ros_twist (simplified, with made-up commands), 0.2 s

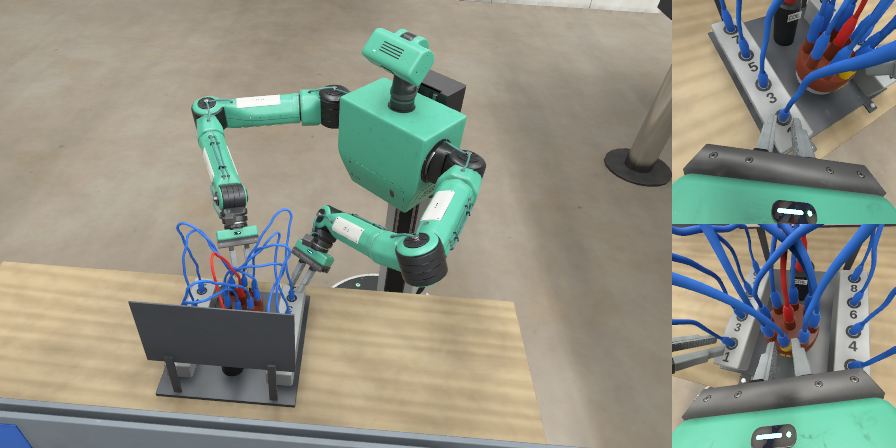R 626 -42 147, 35 61 -71, 87 -49 1, 22. L 523 65 101, 66 4 -75, 5 -100 -1, 22. Base. Camera 1185 821 1219, -55 -51 -66, -71 71 4

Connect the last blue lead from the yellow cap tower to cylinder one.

right_twist: {linear: {x: -0.081, y: -0.140, z: 0.078}, angular: {x: 0.00, y: 0.00, z: 0.04}}
right_gripper: {position: 0.040}
left_twist: {linear: {x: -0.138, y: -0.005, z: 0.085}, angular: {x: 0.00, y: 0.00, z: 0.00}}
left_gripper: {position: 0.022}
cmd_vel: {linear: {x: 0.000, y: 0.000}, angular: {z: 0.00}}
